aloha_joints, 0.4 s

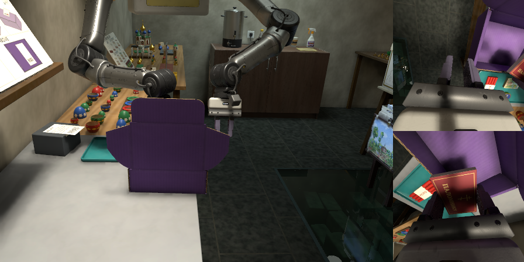R joints 29 18 -42 82 32 -94 -13, 506 -152 936, -1 0 -100, 76 -65 0, 67. L joints 62 18 -98 79 48 -58 57, 561 32 959, 33 -11 -94, -32 -95 0, 26. Torso joints 564. Base. Camera 1389 -351 1340, -87 31 -38, 32 95 4
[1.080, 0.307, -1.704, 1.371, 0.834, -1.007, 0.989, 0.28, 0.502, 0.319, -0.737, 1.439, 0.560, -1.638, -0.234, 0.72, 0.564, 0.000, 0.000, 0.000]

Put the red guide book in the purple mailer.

[1.080, 0.308, -1.704, 1.372, 0.834, -1.007, 0.989, 0.28, 0.692, 0.170, -0.852, 1.070, 0.605, -1.491, -0.622, 0.67, 0.564, 0.000, 0.000, 0.000]
